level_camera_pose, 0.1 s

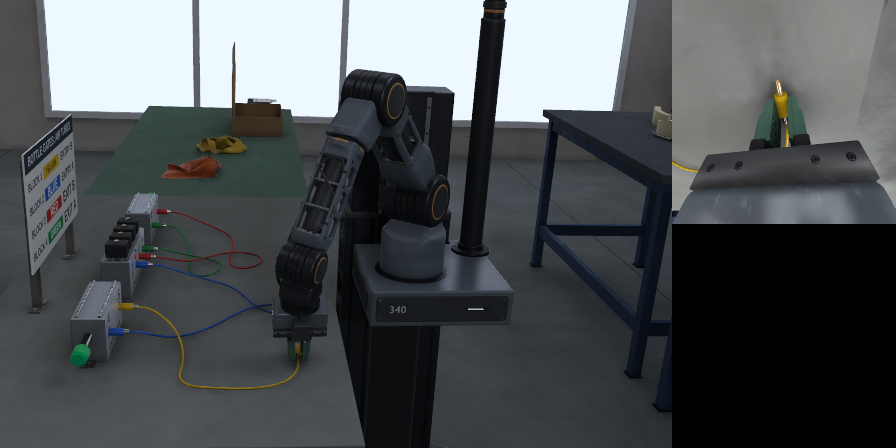R -42 683 1309, -2 98 22, 99 -1 12, 13. Base. Camera 699, 1 32 95, 100 -4 0
R490671577498598522599499512013 B500500500

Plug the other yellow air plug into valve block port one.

R490668577498598522599499512000
